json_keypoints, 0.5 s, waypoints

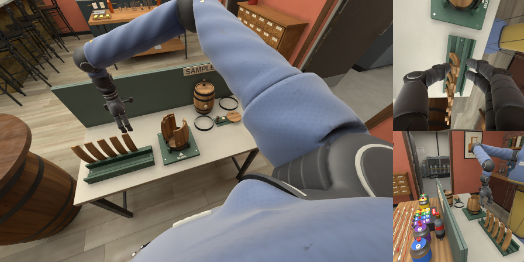R 763 35 276, -18 2 -98, -98 8 18, 32, tips 0 -28 177, 15 27 178, -15 27 178. Base. Camera 125 -42 890, 54 -31 -79, -50 -87 0
{"arm": {"points": [785.0, 32.7, 394.4, 788.7, 32.4, 271.7, 737.4, 36.7, 281.2], "thumb": [0.0, -28.1, 176.6], "index": [15.2, 26.8, 178.2], "middle": [-15.2, 26.7, 177.9]}, "base": [0.0, 0.0, 0.000]}

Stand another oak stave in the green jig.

{"arm": {"points": [792.4, 58.9, 386.8, 795.4, 58.1, 264.0, 744.8, 67.6, 273.9], "thumb": [0.0, -27.8, 176.7], "index": [15.2, 26.4, 178.1], "middle": [-15.2, 26.2, 177.8]}}
